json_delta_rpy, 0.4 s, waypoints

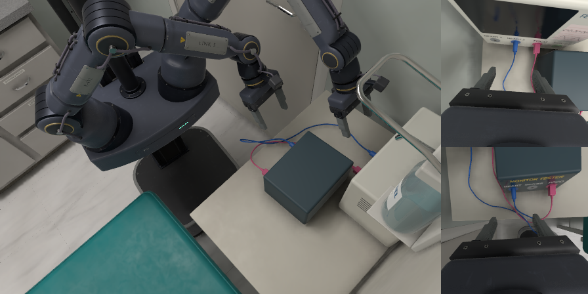R 360 274 928, 42 8 -90, 17 -99 0, 78. L 522 428 928, 42 6 -90, 13 -99 0, 80. Base. Camera 768 -51 1717, -46 16 -87, 56 81 -15

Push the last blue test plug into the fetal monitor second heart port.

{"right": {"position": {"x": -1.1, "y": -0.3, "z": 1.1}, "rotation": {"roll": -0.2, "pitch": 0.2, "yaw": 0.0}, "grip": 1.00}, "left": {"position": {"x": -0.4, "y": 0.3, "z": -0.2}, "rotation": {"roll": -0.3, "pitch": 0.3, "yaw": -0.2}, "grip": 1.00}, "base": {"forward": 0.5, "left": 0.2, "turn_left": 0.0}}
